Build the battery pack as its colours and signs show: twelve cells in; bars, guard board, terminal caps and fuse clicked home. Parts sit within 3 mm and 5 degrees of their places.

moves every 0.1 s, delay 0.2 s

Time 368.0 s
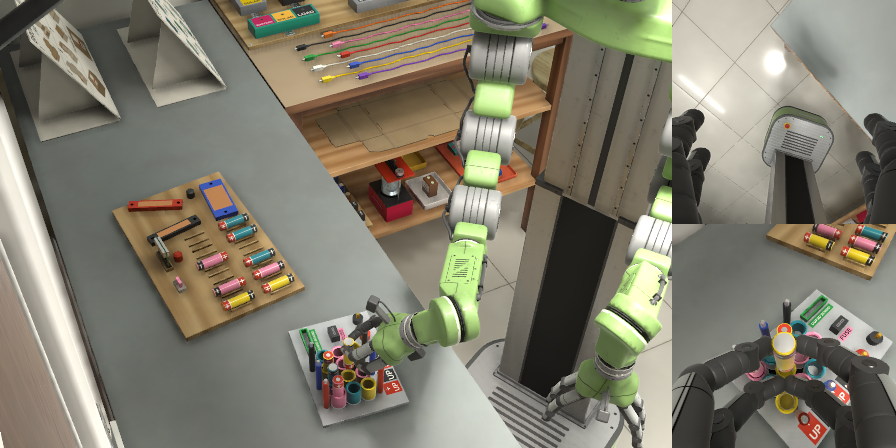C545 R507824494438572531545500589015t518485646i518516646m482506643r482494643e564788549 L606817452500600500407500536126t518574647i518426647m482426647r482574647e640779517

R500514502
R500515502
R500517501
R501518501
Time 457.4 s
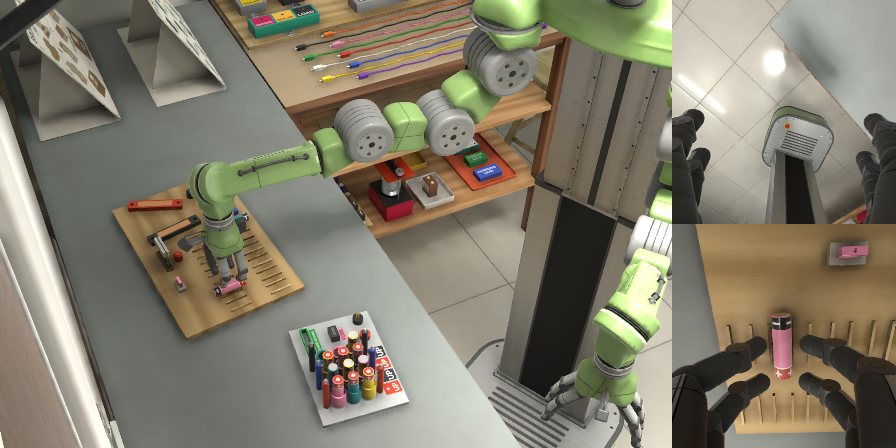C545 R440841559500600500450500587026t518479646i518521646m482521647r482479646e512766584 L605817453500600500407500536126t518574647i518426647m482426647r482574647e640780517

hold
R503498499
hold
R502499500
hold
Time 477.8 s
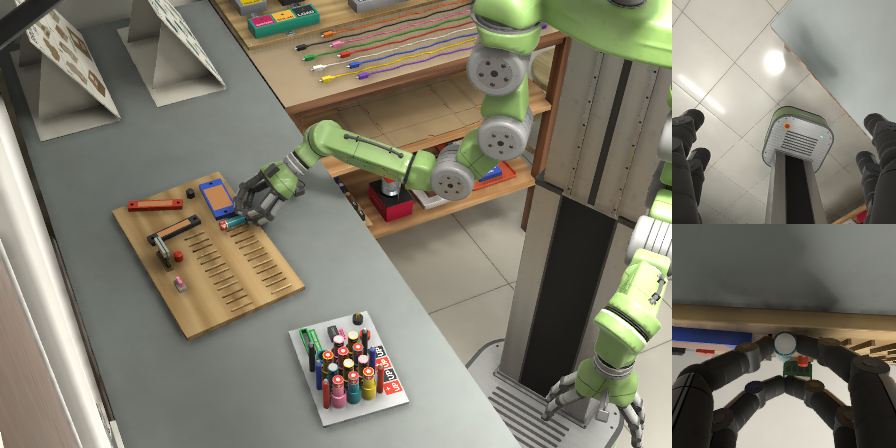C545 R444845612425554462550509414013t519487645i518516646m482505642r482495643e564817611 L605817453500600500407500536126t518574647i518426647m482426647r482574647e640780517

R516475463495501483500t500511496i500480492m500490496r500511496
R521477452494502477500t500514494i500476490m500486493r500514493e490491494
R523478445494504474500t500518492i500473487m500482490r500518490
R523480443494506472500t500521490i500470485m500479488r500521487
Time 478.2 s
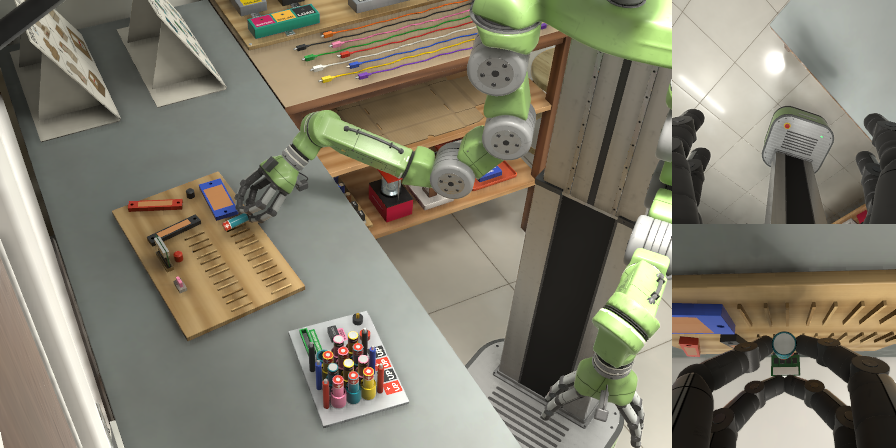C545 R449837600436565459549495413014t519485646i518516646m482506643r482495644e562813610 L605817453500600500407500536126t518574647i518426647m482426647r482574647e640780517

R524481442494508471500t500523488i500468482m500476485r500524485
R524482442495509470500t500524487i500465480m500474483r500526483
R524483441497510469500m500475484r500525484
R524483441499511469500t500523488
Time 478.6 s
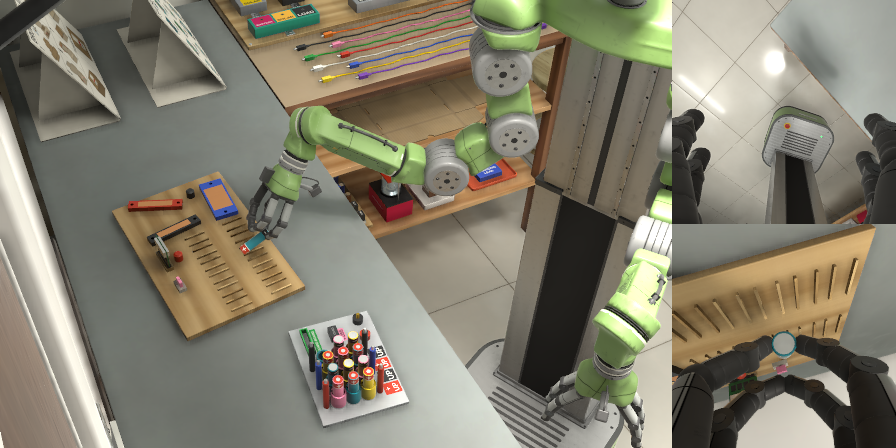C545 R459829577461582459533471410013t519486646i518515646m482505643r482495643e554805605 L605817453500600500407500536126t518574647i518426647m482426647r482574647e640780517

R524484441500513469500
R524485441501514470500
R524486443502515471500
R523487445504516472500
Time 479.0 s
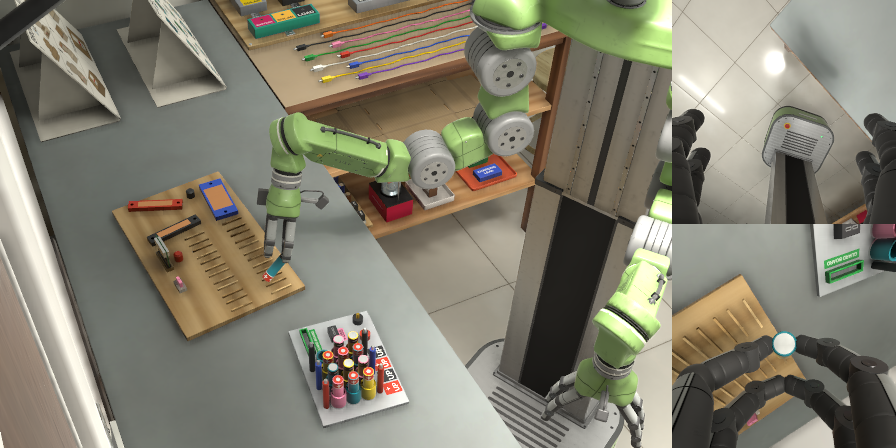C545 R469824552492592462501462407013t519486646i518515646m482505643r482495643e542791595 L605817453500600500407500536126t518574647i518426647m482426647r482574647e640780517

R523488447505516472500
R522490449506516474500
R521491451507516475500e476469469
R519492455507515477500e477478469
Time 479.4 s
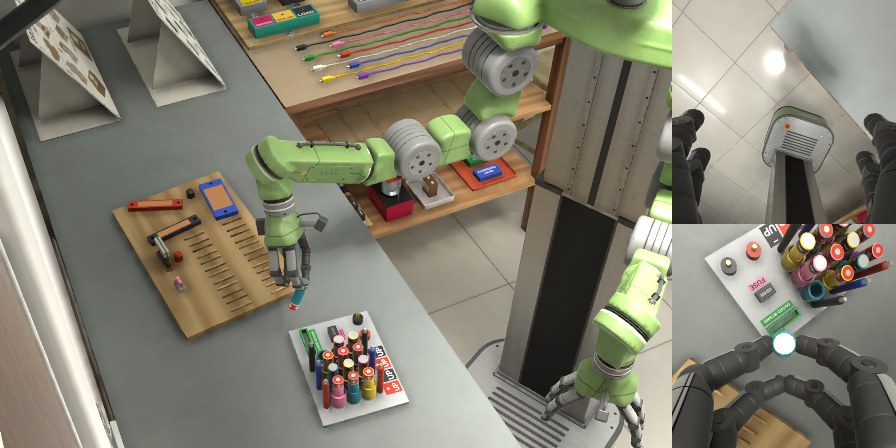C545 R480819529522592467466476409013t519486646i518515646m482505643r482495643e532774582 L605817453500600500407500536126t518574647i518426647m482426647r482574647e640780517

R515493466506512483500
R510496478504508489500
R505497490501504495500
R503498498t500518492i500472487m500482490r500519490
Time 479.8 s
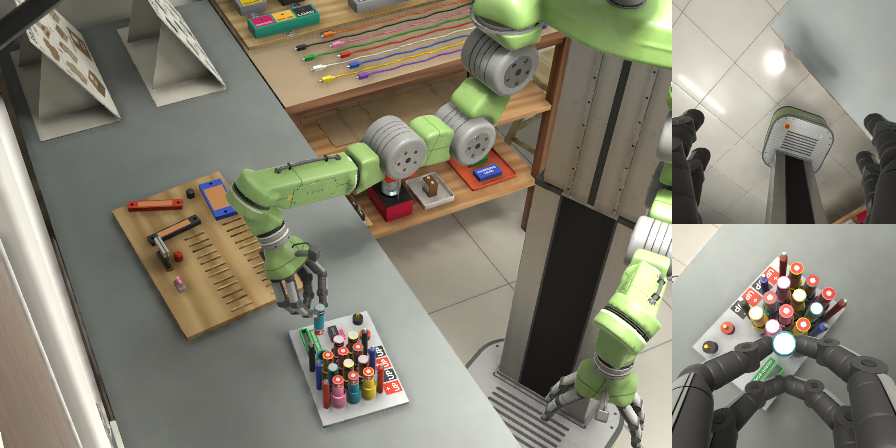C545 R487816512542586471446498416013t519486646i518515646m482505643r482495643e525766572 L605817452500600500407500536126t518574647i518426647m482426647r482574647e640780517

Rt500511495i500481492m500490495r500510495
Rt500510496i500483493m500492496r500508496
R501500501
R501505500500499500500r500509496
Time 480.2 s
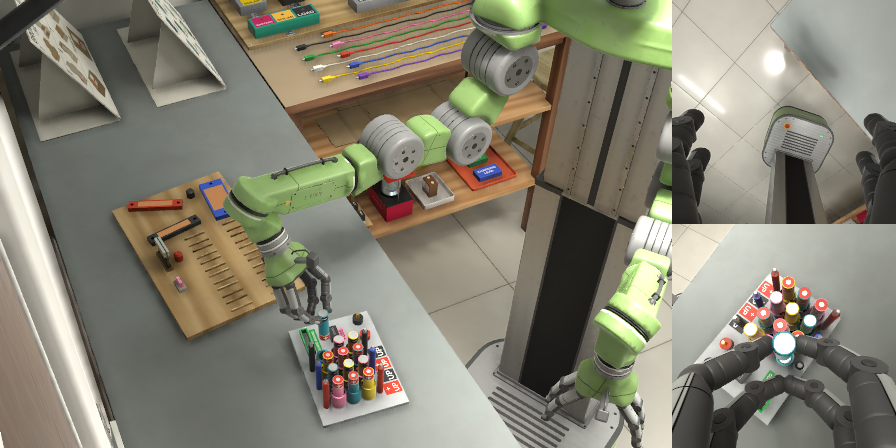C545 R488816511544585470444500417014t519485646i518516646m482506643r482495644e525766572 L605817453500600500407500536126t518574647i518426647m482426647r482574647e640780517

R500510500499497501500
R500518500498496501500
R500525501498497501500
R501527502499498501500
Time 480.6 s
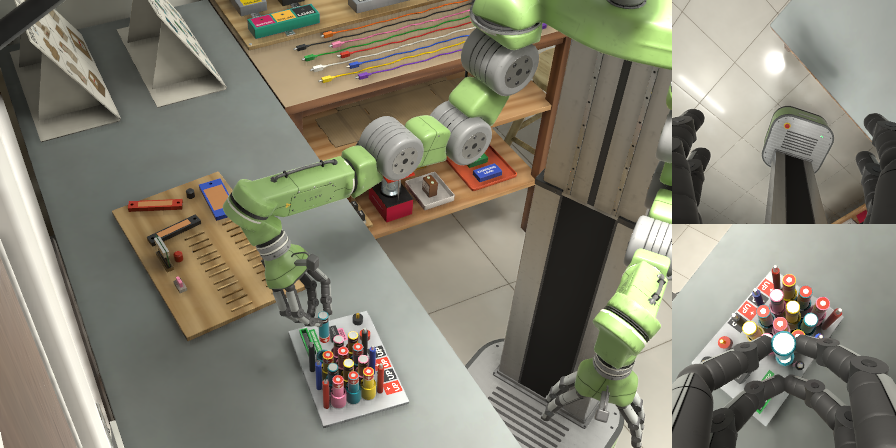C545 R487819510544585471446499416014t519485646i518515646m482506643r482494644e525768572 L605817452500600500407500536126t518574647i518426647m482426647r482574647e640780517

R501524501t500513495i501481492m500489495r500511495
R502521501t500512495i501483493m500491496r500509495
R502517501
R501512501r500509496
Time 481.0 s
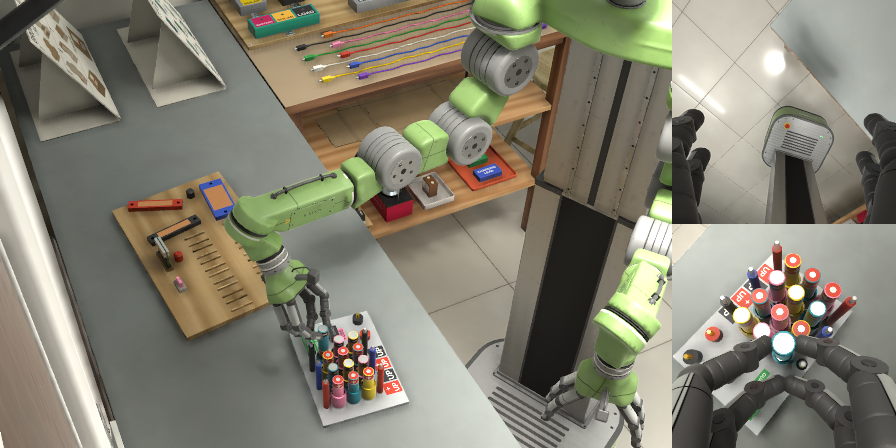C545 R487830511544585471448497414014t519485646i518515646m482506643r482494644e525775572 L605817453500600500407500536126t518574647i518426647m482426647r482574647e640780517

R501507501i501483493
R501503501
hold
hold
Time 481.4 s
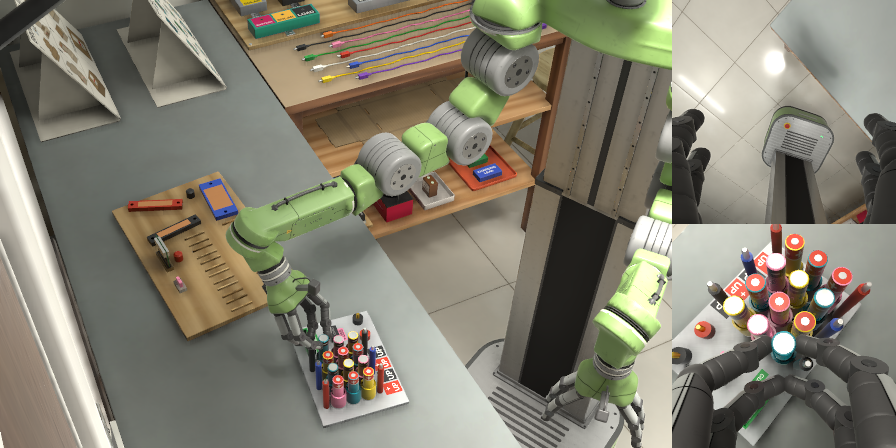C545 R487835511544585471448497414014t519485646i518516646m482506643r482494644e525777572 L605817453500600500407500536126t518574647i518426647m482426647r482574647e640780517

hold
Rt500506498i500491497m500496498r500505498
R501500500t500501500i500499500m500499500r500501500
Rt500499500i500501500m500501500r500499500e500509500
Rt500498500i500501500m500501500r500498500
Ri500502500m500502500r500498500
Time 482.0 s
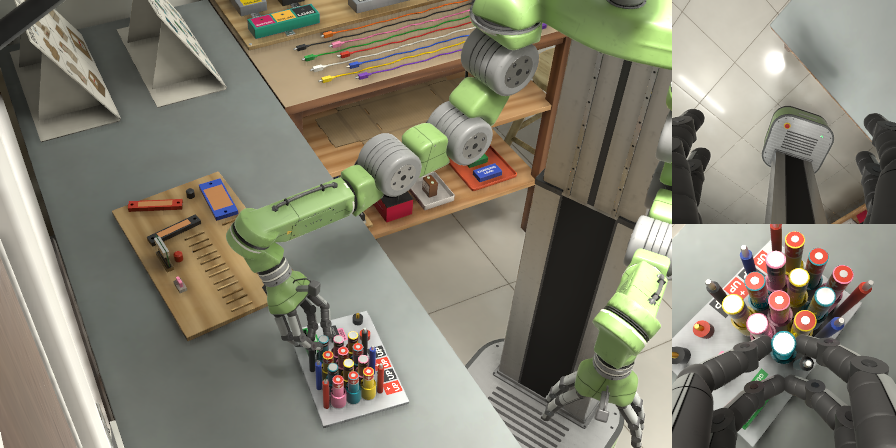C545 R487836511544585471448497414017t519484647i518517647m482507644r482494644e524777571 L605817453500600500407500536126t518574647i518426647m482426647r482574647e640780517

Rt500497500i500502500m500503500r500497500
Rt500497500i500504500m500504500r500496500
R502498501i500502499m500509501r500491501
R502494501i500501500m500509502r500491502
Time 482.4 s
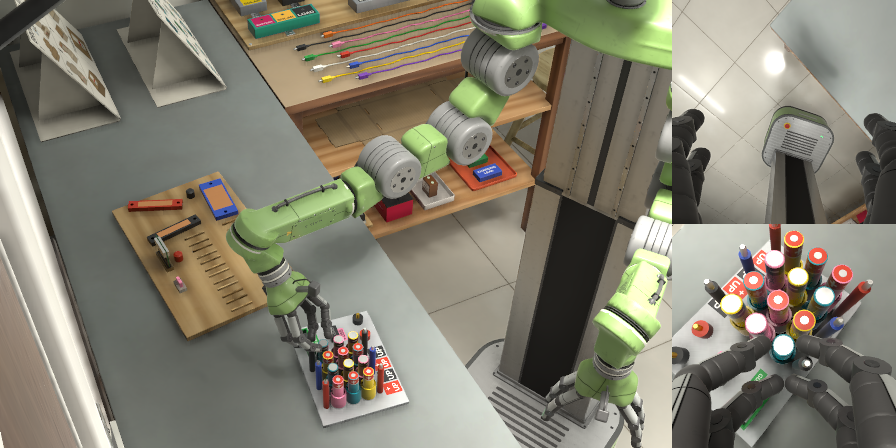C545 R487835510544585470448497414022t519481647i518519647m482509644r482491644e525778571 L605817453500600500407500536126t518574647i518426647m482426647r482574647e640780517

R501488502m500508502r500492502
R499481506500500501500m500505502
R497477513m500503501r500497501
R492481527501499503500
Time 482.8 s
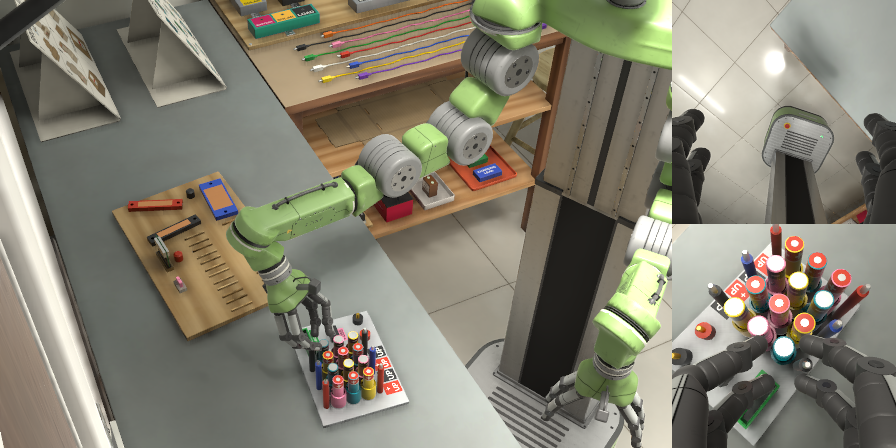C545 R487832511544585470448497414025t519480647i518521647m482518646r482482646e525776572 L605817453500600500407500536126t518574647i518426647m482426647r482574647e640780517

R487488542502498504500t500497500i500502500m500503500r500496500
R483495553503497505500t500496500i500504500m500505500r500495500
R480500559504497506500m500504500r500496500
R479502562504497507500
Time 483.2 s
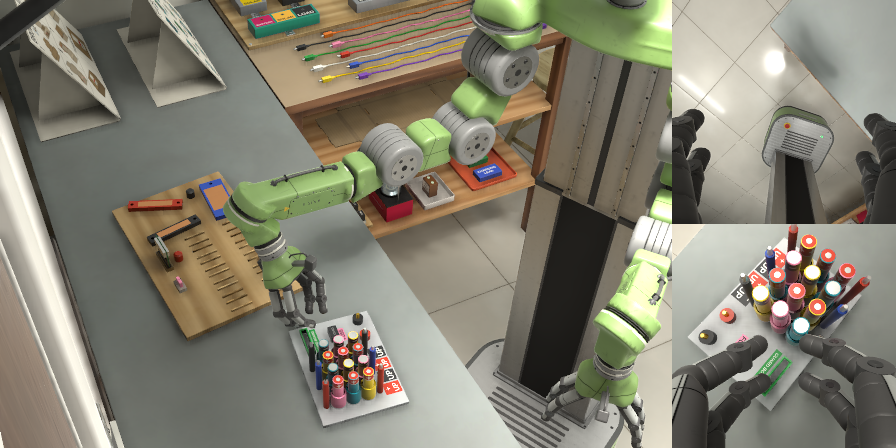C545 R483826524540587472450496414027t519478647i518521647m482521646r482479647e526773579 L605817452500600500407500536126t518574647i518426647m482426647r482574647e640780517

R479502562503497507500
R480502562503497506500
R480503562504497506500
R480504561504497507500
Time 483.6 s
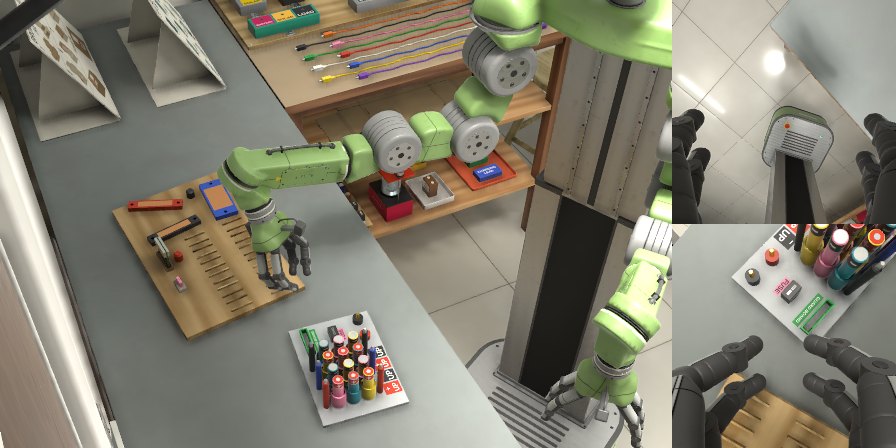C545 R473827549532592477454495412033t519476647i518524647m482524647r482476647e526775590 L605817453500600500407500536126t518574647i518426647m482426647r482574647e640780517

R480505562504497507500e495503521
R480505562504497506500e494501520
R480504561504497506500
R480505560504497507500
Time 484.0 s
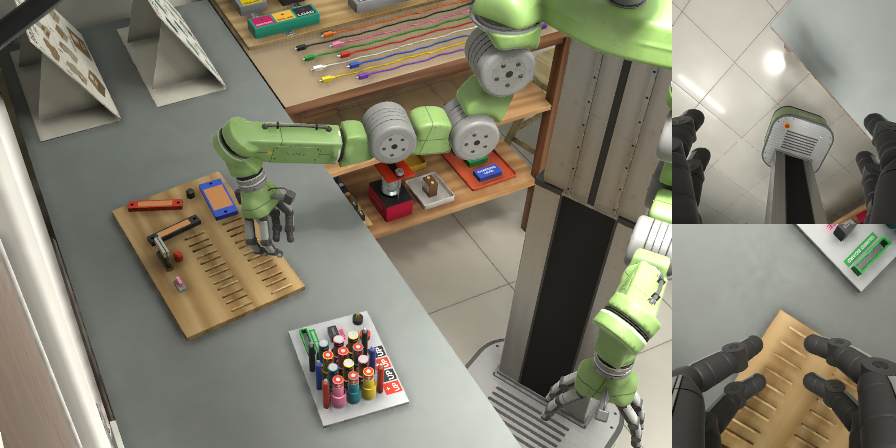C545 R464829575525595483458495409033t519476647i518524647m482524647r482476647e524776599 L605817453500600500407500536126t518574647i518426647m482426647r482574647e640780517

R480505560505497507500
R480505559505498507500
R481505557504498507500
R482506555504497506500
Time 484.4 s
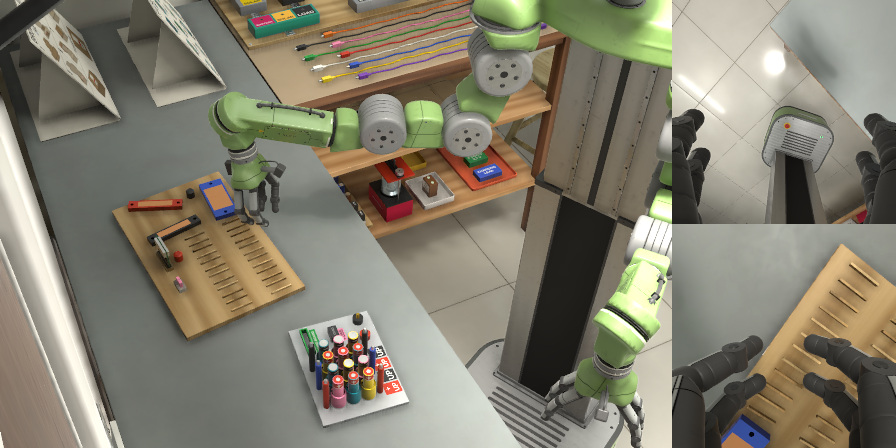C545 R455831601517598489462496408033t519476647i518524647m482524647r482476647e521779608 L605817453500600500407500536126t518574647i518426647m482426647r482574647e640780517

R483507552504497506500
R483507552504498506500
R483506551504498506500
R483506550504498506500
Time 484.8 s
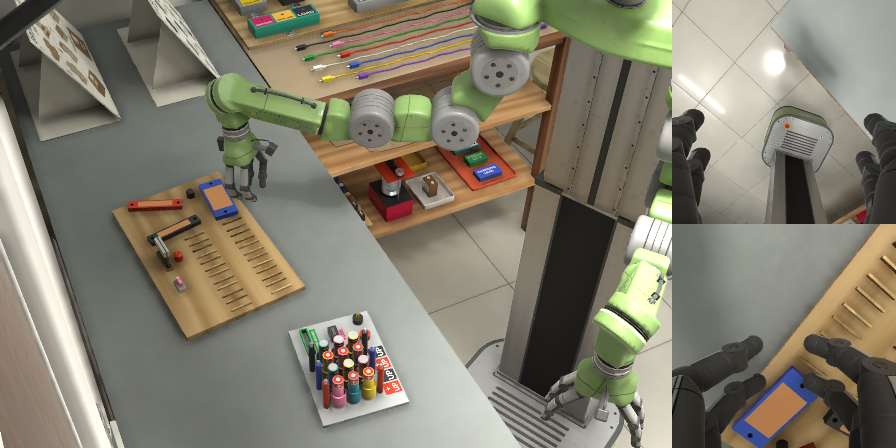C545 R447835623510599494466498406033t519476647i518524647m482524647r482476647e516782617 L605817453500600500407500536126t518574647i518426647m482426647r482574647e640780517

R484506545503498506500
R488504535503499505500
R493502523502499504500
R497500510
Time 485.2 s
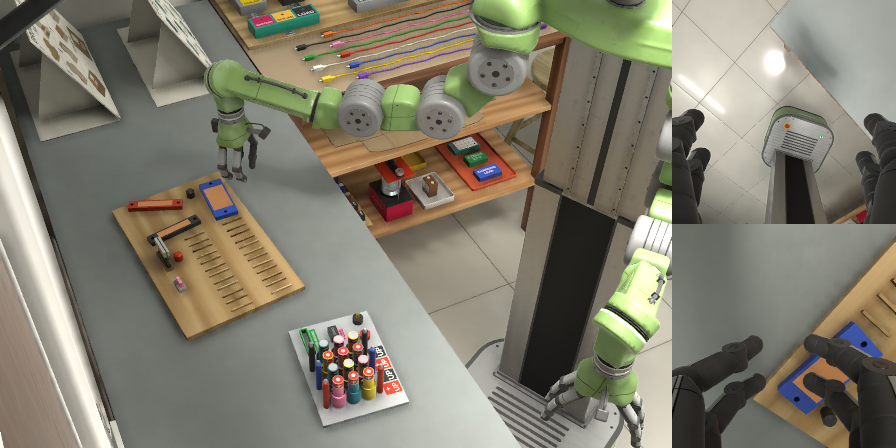C545 R439838644503600498468499405033t519476647i518524647m482524647r482476647e512780625 L605817453500600500407500536126t518574647i518426647m482426647r482574647e640780517

hold
R501499500
hold
hold
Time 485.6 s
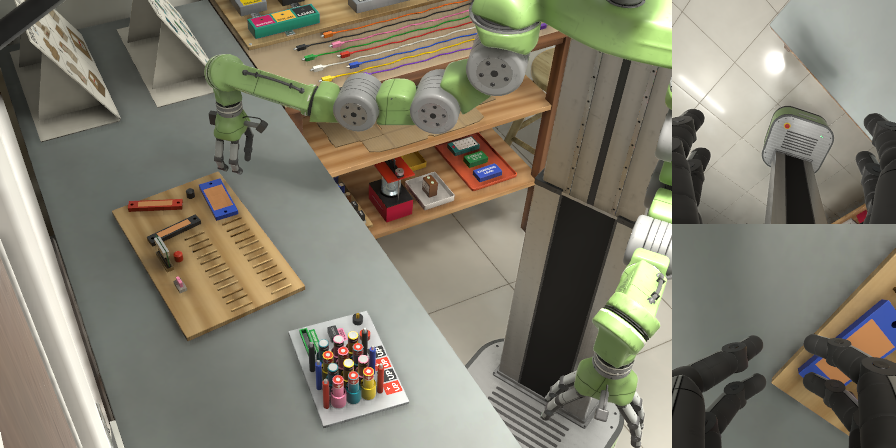C545 R437838648501600500469500405033t519476647i518524647m482524647r482476647e511780626 L605817453500600500407500536126t518574647i518426647m482426647r482574647e640780516

B498495505
B494485513
B490474523
R500501503500500500500 B486465531
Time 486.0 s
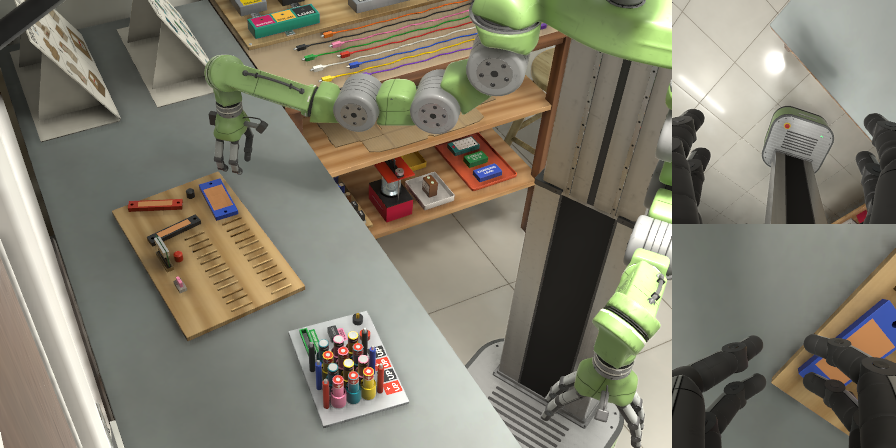C545 R437838647500600500470500405033t519476647i518524647m482524647r482476647e509780627 L606817453500600500406500535126t518574647i518426647m482426647r482574647e640780519

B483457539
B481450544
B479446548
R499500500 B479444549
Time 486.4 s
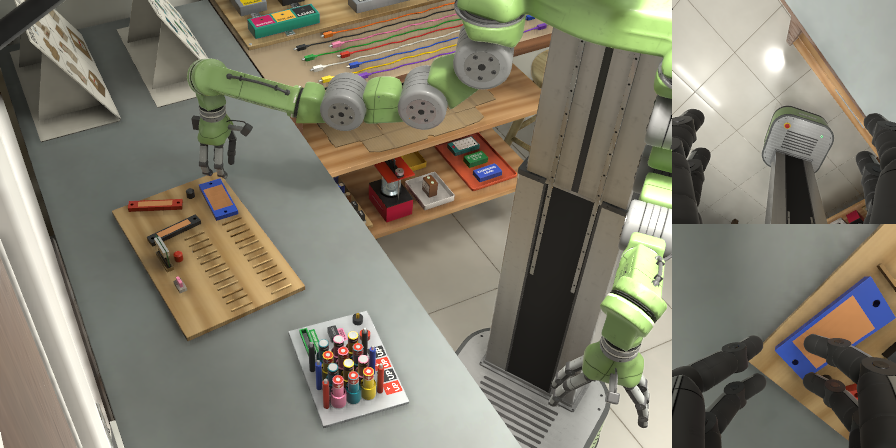C545 R424838642500600500479500402033t519476647i518524647m482524647r482476647e497780629 L611817466500600500403500526126t518574647i518426647m482426647r482574647e638780537

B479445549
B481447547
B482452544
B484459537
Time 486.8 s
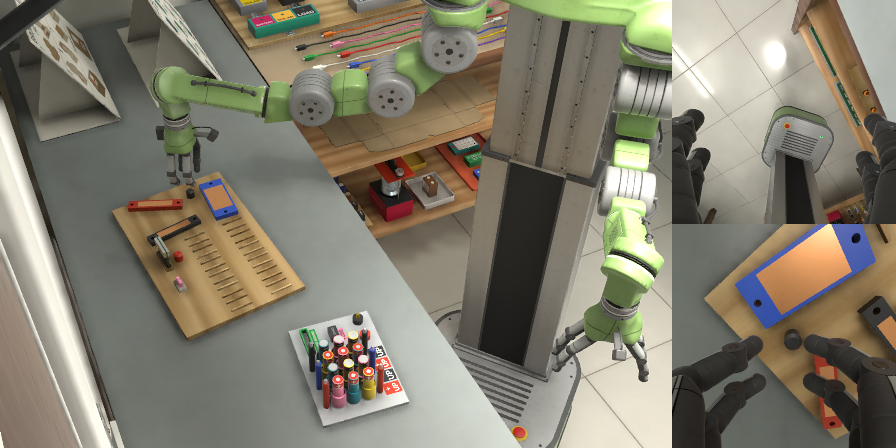C545 R405839634501600500493500400033t519476647i518524647m482524647r482476647e480780631 L615817487500600500401500512126t518574647i518426647m482426647r482574647e633780559

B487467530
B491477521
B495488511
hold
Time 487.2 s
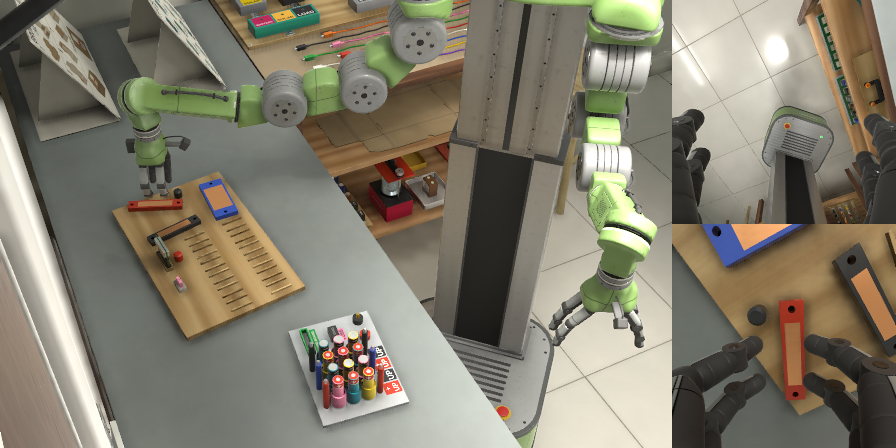C545 R392839626501600500503500400033t519476647i518524647m482524647r482476647e469780630 L617817501500600500400500501126t518574647i518426647m482426647r482574647e628780573

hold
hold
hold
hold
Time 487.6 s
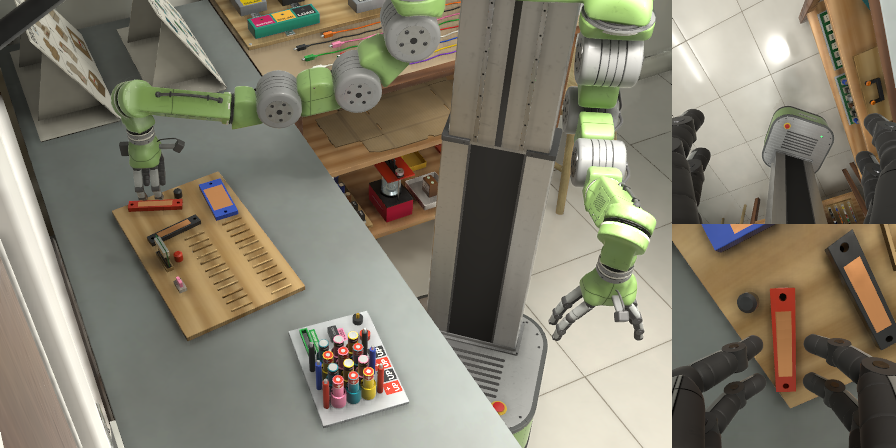C545 R392838624500600500505500400033t519476647i518524647m482524647r482476647e468780631 L618817501500600500400500500126t518574647i518426647m482426647r482574647e628780574

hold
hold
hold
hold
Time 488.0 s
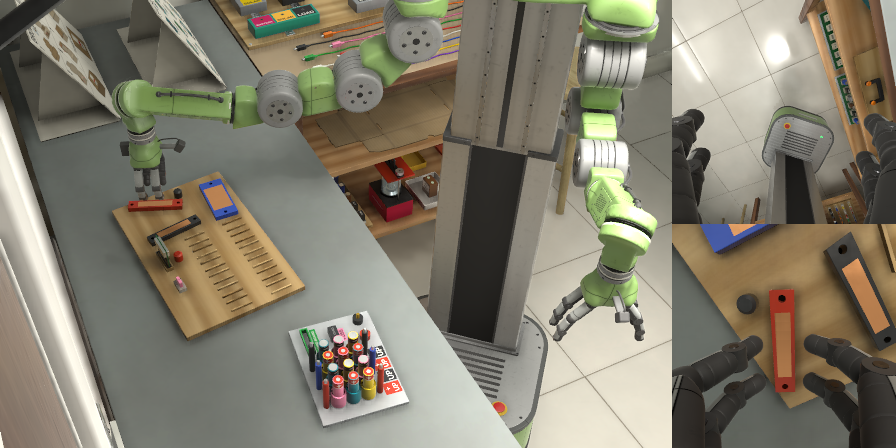C545 R391839625500600500504500400033t519476647i518524647m482524647r482476647e468780631 L617817502500600500400500500126t518574647i518426647m482426647r482574647e627780574

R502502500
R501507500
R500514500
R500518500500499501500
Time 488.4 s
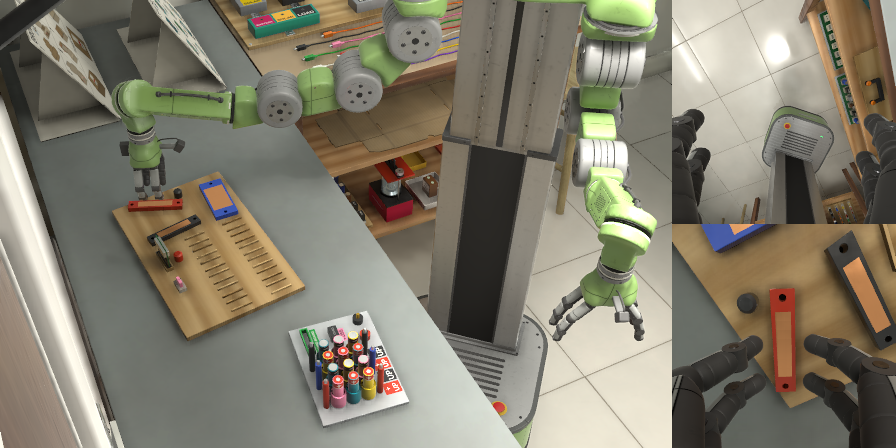C545 R391839625500600500504500400033t519476647i518524647m482524647r482476647e468780631 L618817502500600500400500500126t518574647i518426647m482426647r482574647e627780574

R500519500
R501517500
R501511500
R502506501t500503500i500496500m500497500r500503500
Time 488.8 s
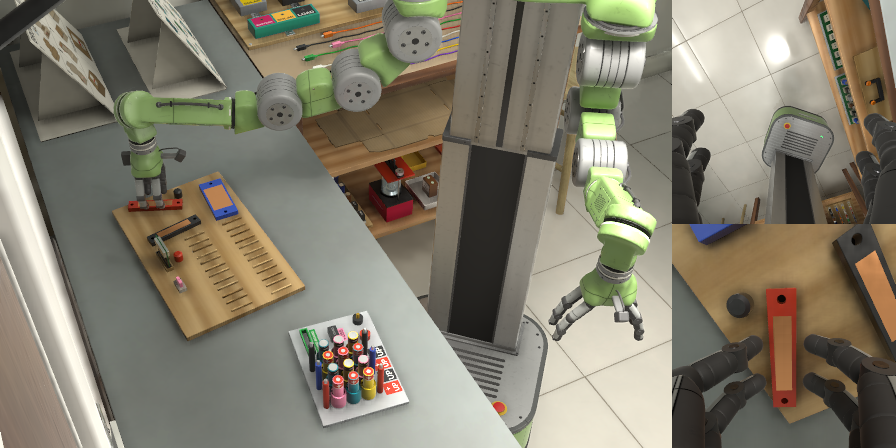C545 R391847624500600500505500400033t519476647i518524647m482524647r482476647e468782631 L617817502500600500400500500126t518574647i518426647m482426647r482574647e627780574

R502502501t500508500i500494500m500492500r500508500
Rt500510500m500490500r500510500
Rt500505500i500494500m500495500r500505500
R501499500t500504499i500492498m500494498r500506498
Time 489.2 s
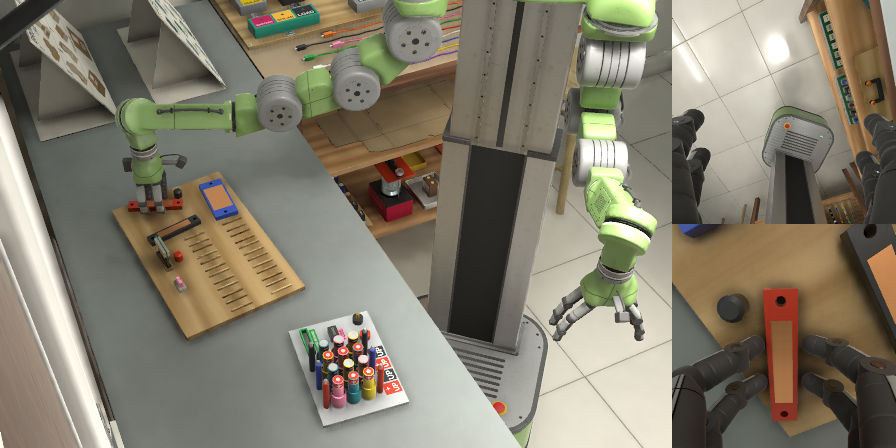C545 R391850624500600500505500400024t519480647i518521647m482520647r482480647e468783631 L617817502500600500400500500126t518574647i518426647m482426647r482574647e627780574

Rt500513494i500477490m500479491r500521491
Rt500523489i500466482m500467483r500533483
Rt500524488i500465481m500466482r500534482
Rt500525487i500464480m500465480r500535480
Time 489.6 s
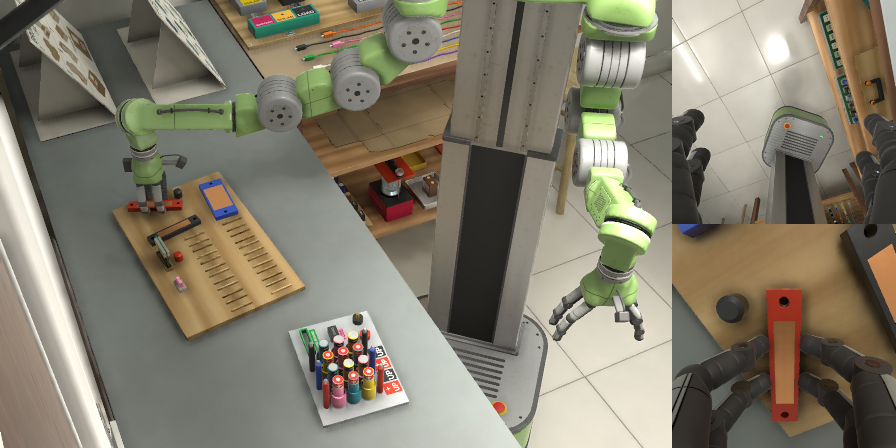C545 R391850624500600500505500400020t519483647i518519647m482518646r482482647e468783631 L617817502500600500400500500126t518574647i518426647m482426647r482574647e627780574

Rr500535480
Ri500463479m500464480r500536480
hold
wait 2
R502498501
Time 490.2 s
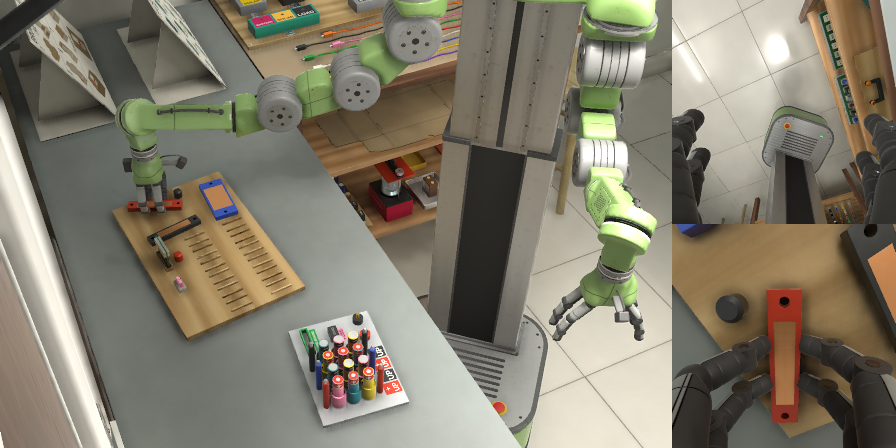C545 R391850624500600500505500400019t519484646i518518646m482518646r482483646e468783631 L617817502500600500400500500126t518574647i518426647m482426647r482574647e627780574

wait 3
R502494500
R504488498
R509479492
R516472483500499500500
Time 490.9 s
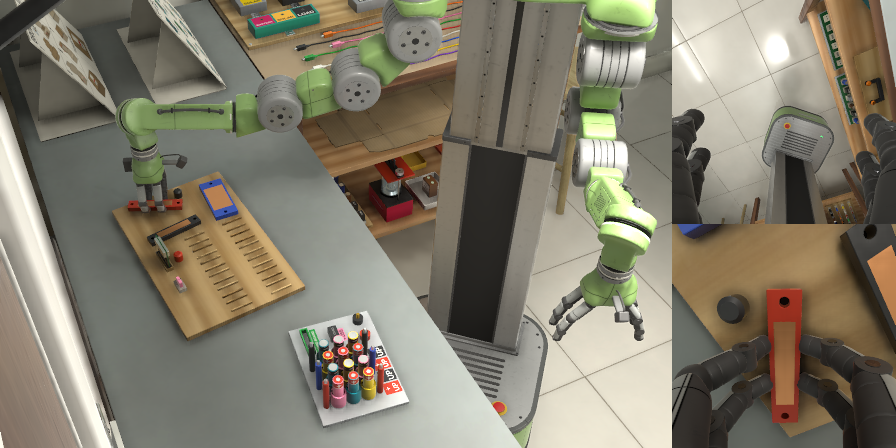C545 R391848624500600500505500400019t519484646i518518646m482518646r482483646e469783630 L617817502500600500400500500126t518574647i518426647m482426647r482574647e627780574

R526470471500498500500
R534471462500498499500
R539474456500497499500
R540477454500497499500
